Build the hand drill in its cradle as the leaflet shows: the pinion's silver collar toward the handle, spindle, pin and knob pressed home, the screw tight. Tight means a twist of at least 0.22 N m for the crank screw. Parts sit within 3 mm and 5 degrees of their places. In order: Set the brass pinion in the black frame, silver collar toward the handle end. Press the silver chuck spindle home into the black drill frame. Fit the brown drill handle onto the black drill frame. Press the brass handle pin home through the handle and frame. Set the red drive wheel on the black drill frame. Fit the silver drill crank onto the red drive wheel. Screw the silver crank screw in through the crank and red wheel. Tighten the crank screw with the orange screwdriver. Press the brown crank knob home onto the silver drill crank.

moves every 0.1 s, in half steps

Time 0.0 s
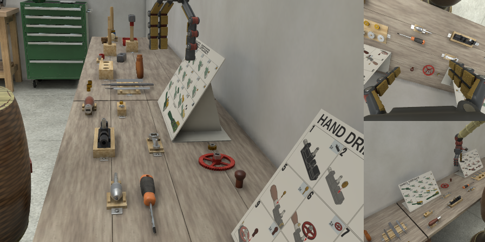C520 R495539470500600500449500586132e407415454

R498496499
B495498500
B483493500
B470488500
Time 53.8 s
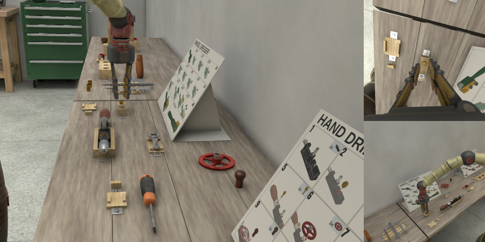C520 R445602605500600500590500543026e404483521

R499526497
R498518499
R499510497
R500504496500500500474
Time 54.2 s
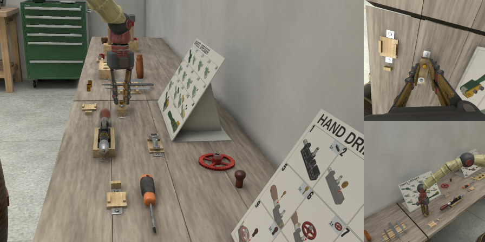C520 R445607605501600499590500543026e404486522

hold
hold
hold
hold
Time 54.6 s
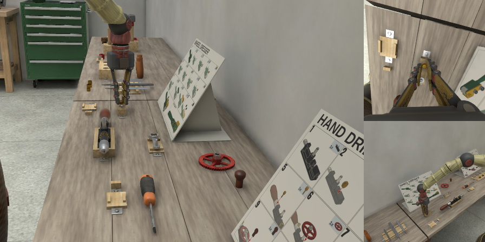C520 R445607605500600499590500543013e404486522

hold
hold
R499496497
hold
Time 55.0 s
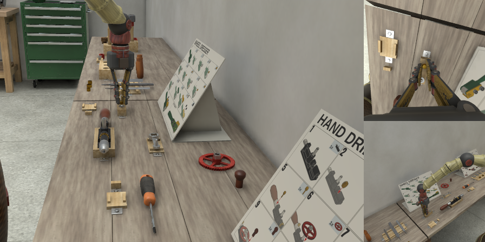C520 R445607605500600499590500543011e404486522

hold
R499492497
R499472497
R499450497
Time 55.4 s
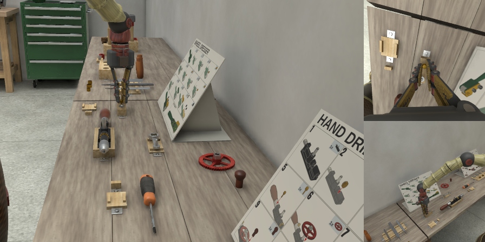C520 R445606605500600499590500543011e404485522

R499430497
R498424495
R498424484500504500500
R498432465500506500500
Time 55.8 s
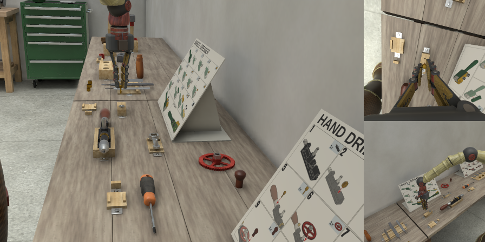C520 R444589603501600500591499541011e402476518

R496456421500510500500
R491480377499514502500
R487494349499516502500
R488494346499516502500
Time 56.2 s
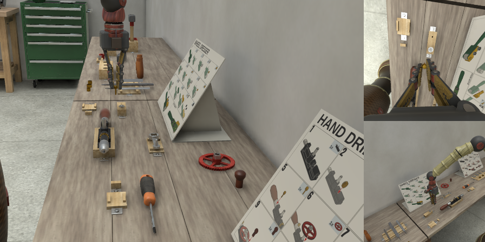C520 R443586581500600501594499533011e399460503

R487500348497518501500
R488504352497518501500
R490516374497514501500
R493524401498512499500
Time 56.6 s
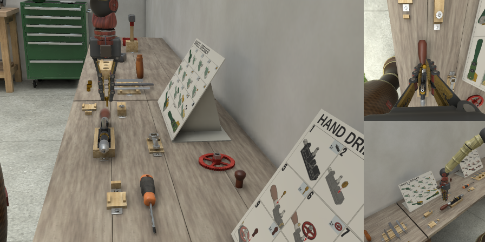C520 R441588549500600501598500521011e397449486

R495526434496508499500
R496518460498504499500
R498508482
hold
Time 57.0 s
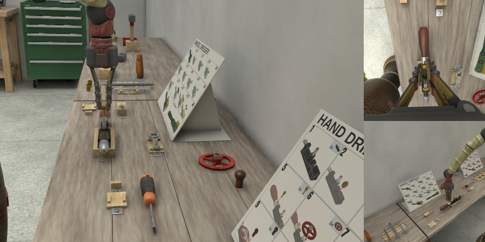C520 R441592542500600500598500518011e397448483

R499496497
hold
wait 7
R501498498
R501500498
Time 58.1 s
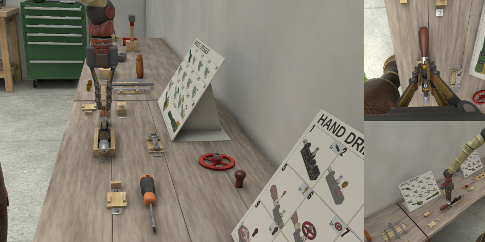C520 R441592542500600500598500518011e397448483

R500502500
R500502500
R500502500498500499500
R499504497
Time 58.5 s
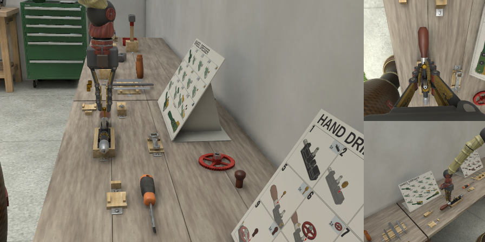C520 R441593542500600500598500518011e398449484

R499506497
R499508497
R499508497
R499508497
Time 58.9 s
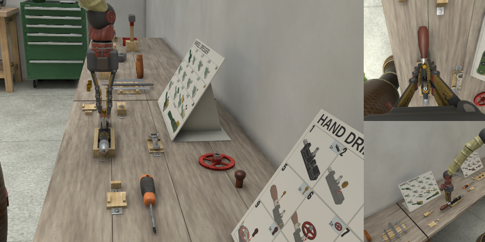C520 R441596542501600499598500518011e398450485

R499508497
R501510498
R501496498
hold
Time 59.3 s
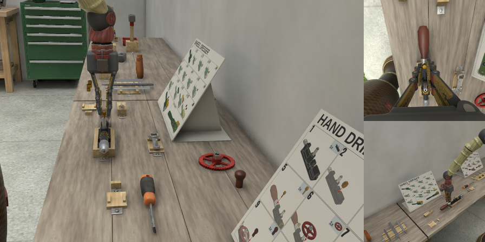C520 R441597542500600499598500518011e399451486

hold
hold
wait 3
R499498497
R499502497
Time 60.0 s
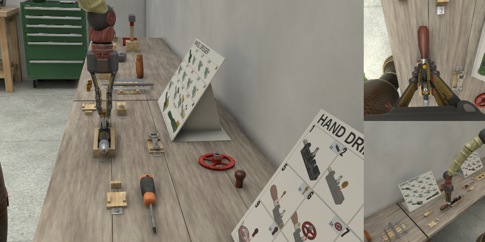C520 R441597542500600499598500518011e399450485

R499506497
R501510498
R501510496
R500510496
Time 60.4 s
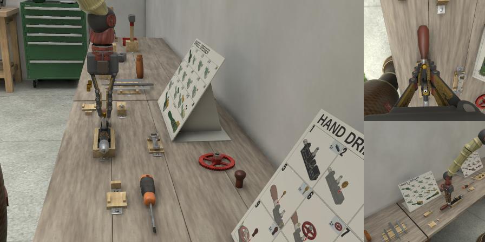C520 R441598542500600499598500518011e399451486

R500510496
R500514496
R500518496
R500520496
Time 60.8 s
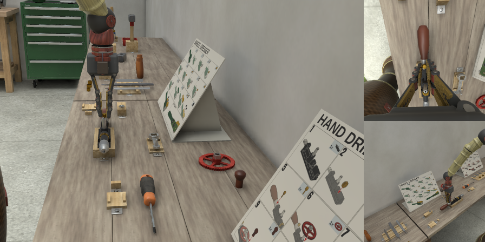C520 R441598542500600499598500518011e400452487

R500522496
R500526496
R500526496
R500518496
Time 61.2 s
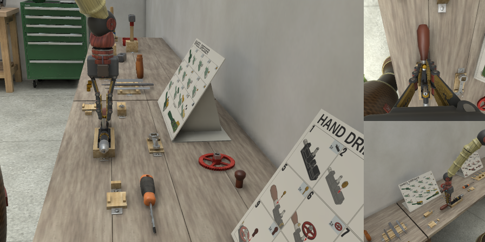C520 R441601542500600499598500518011e400453488

hold
hold
R500506496
R500494496
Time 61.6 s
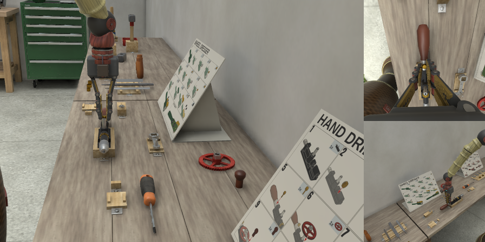C520 R441601542500600499598500518011e400453488

R500492496
R500490496
hold
hold
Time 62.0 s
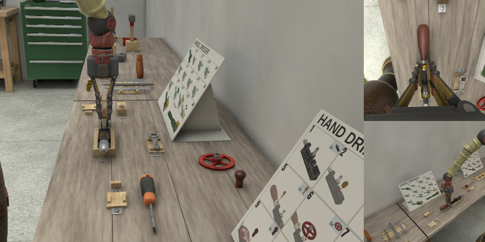C520 R441600542500600499598500518011e400452487

hold
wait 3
R500496496500500500514
hold
hold
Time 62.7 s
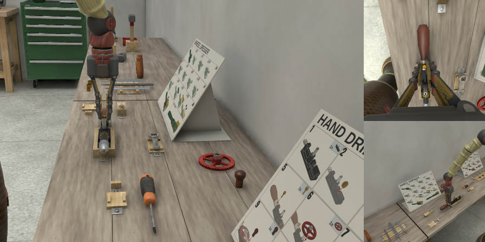C520 R441600542500600499598500518014e400452487

hold
R499498497
hold
R498494499
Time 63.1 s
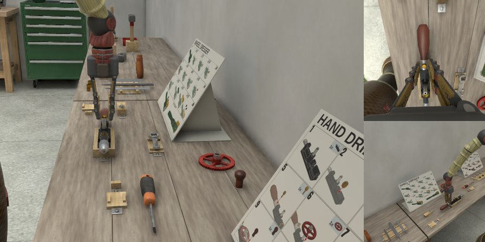C520 R441600542500600499598500518025e400452487

R499474497
R499452497
R499434497
R505432493500500500506
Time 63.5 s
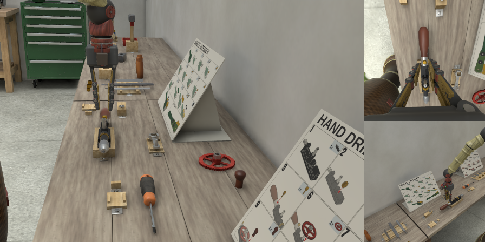C520 R441592542501600499598500518025e397448483

R535448481
R568474462
R605490444499498502500
R624494432500496500500
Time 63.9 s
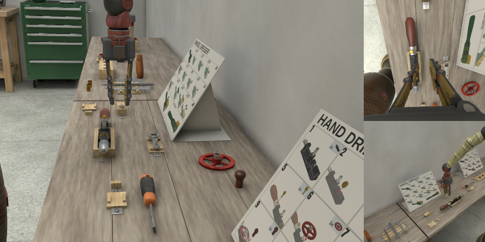C520 R454585535500600499598500519031e401446478

R631496426500496500500
R630496423500496500500
R631498426501496498500
R633498426499496497500
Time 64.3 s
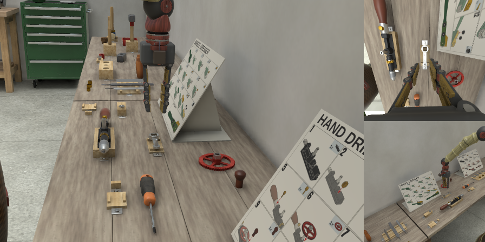C520 R486585519499600500598501522031e416451473

R633502426499496497500
R630508428499496497500
R623530429499496497500
R614550436501496498500
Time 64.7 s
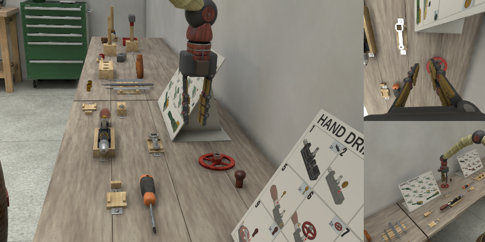C520 R511588506499600500597501525031e432460468

R591562447501496498500
R568560462
R541546477500498496500
R521528489
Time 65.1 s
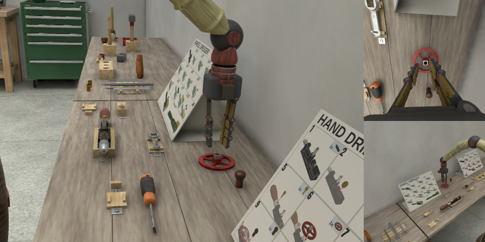C520 R527601497499600500596501527031e445473466

R506512496
R500502500
hold
hold
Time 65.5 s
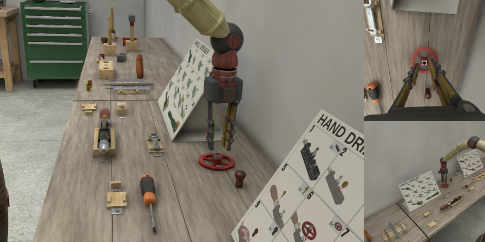C520 R528602497500600500596500527031e445474466

hold
hold
hold
hold
R496496500
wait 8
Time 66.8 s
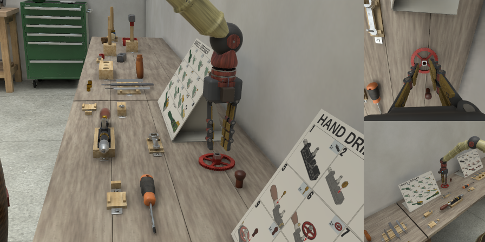C520 R527602497500600500596500527031e445474466

R498510499
R498526499
R498532499
R500524500
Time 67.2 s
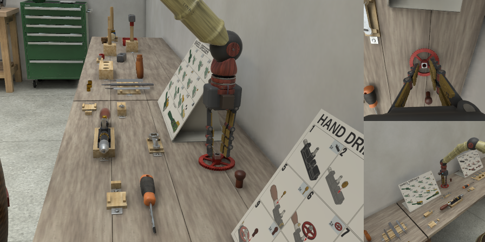C520 R528608497500600500596500527031e447477466

R498512499
R496504499500500500469
hold
hold
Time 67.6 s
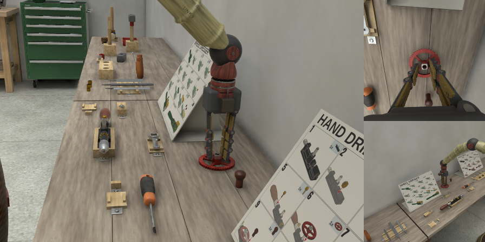C520 R527609497500600500596500527031e447478467

hold
hold
hold
hold
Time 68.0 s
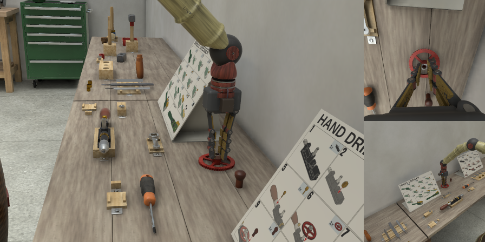C520 R528609497500600500596500527017e447478467

hold
hold
hold
R498492499
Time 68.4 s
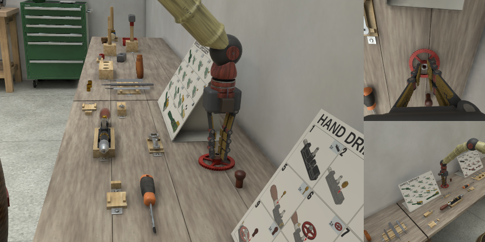C520 R527609497500600500596500527017e447478467

R498476499
R498454499
R490434503
R474430505
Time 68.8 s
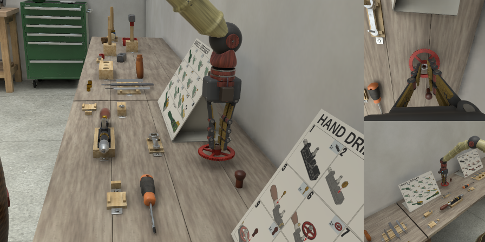C520 R526600497500600500596500527017e445474466

R443434515500502500500
R412442524500504500500
R387446532500504500500
R373452535499504502500
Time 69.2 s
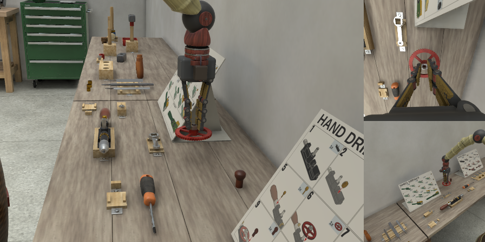C520 R507589503501600500597499524017e431459466

R364464538499504502500
R361478539499504504500
R361488539499504502500
R362494537501506503500
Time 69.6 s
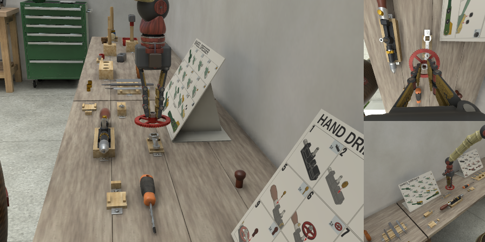C520 R481585510501600499598499522017e413448467

R362496535
R369496534501504503500
R389498528499504502500
R410498522
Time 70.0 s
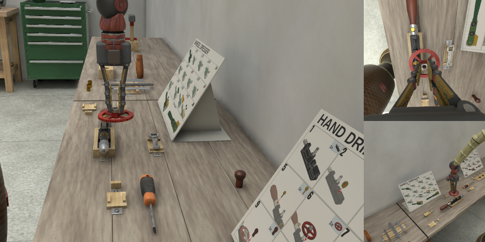C520 R454585517501600499598499519017e399442468

R440498516501502503500
R463496507
R484496503
hold
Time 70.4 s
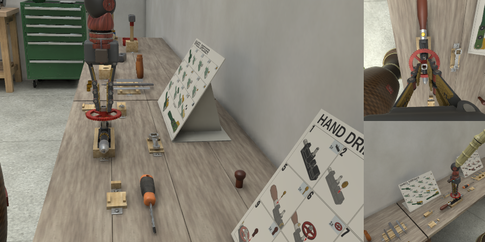C520 R445585519500600500598500518017e394440468

hold
hold
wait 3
R500496496
hold
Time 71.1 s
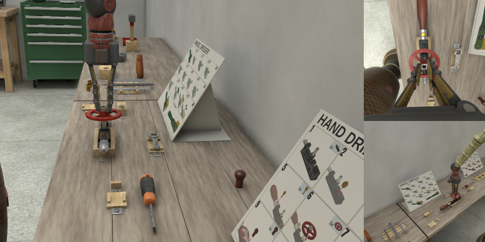C520 R445586519500600500598500518017e394440468

hold
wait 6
R500496500
R499498504
R498500506499500502500
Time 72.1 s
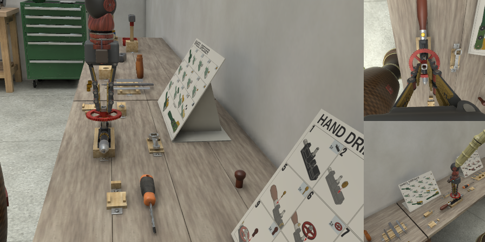C520 R445586520500600500598500518017e395441468

R498502506
R498502506
R497502507
R498502506
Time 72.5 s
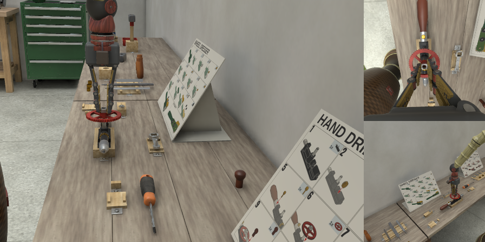C520 R445587521499600499598501518017e396442470

R499500502
R499500497
R499498497
R499498497
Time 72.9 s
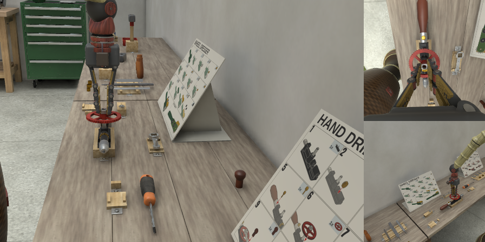C520 R445588522499600499598501518017e396442471

R499502497
R499506497
R499508497
R501510498
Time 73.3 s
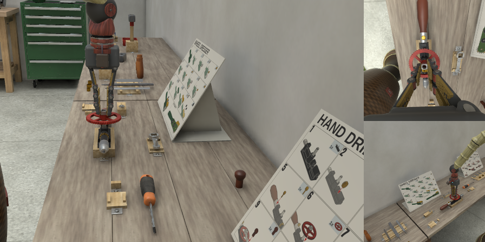C520 R445589522499600499598501518017e396443471

R501496498
hold
hold
hold
